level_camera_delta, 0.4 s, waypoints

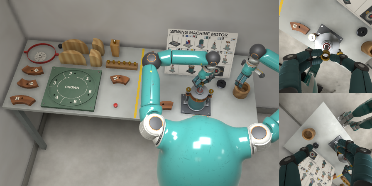R 535 1361 919, 0 100 -1, -71 0 -71, 67, tips 0 -43 146, 12 41 147, -12 41 147. L 328 1433 943, -7 100 2, 91 6 40, 15, tips 0 18 129, 12 -15 131, -12 -14 131. Base. Camera 1668, -1 85 53, 100 1 0

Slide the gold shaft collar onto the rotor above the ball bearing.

R500500500500500500499t500500500i500500500m500500500 L500507500500500500485t500494498i500507496m500505497 B500500500
